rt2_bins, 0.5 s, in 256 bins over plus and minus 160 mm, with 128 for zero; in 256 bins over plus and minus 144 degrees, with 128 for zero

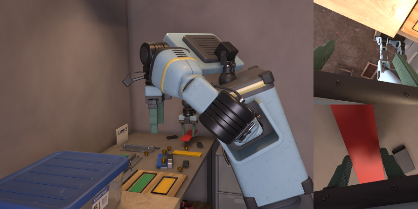R 285 -641 55, 0 1 -100, -98 18 0, 54. L 311 367 365, 0 1 -100, 0 -100 -1, 110. Base. Camera 160 1282 589, 16 -97 -17, -99 -16 -3

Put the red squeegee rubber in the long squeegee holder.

0 158 201 156 128 128 153 154 128 128 128 128 128 128 0 128 128 128
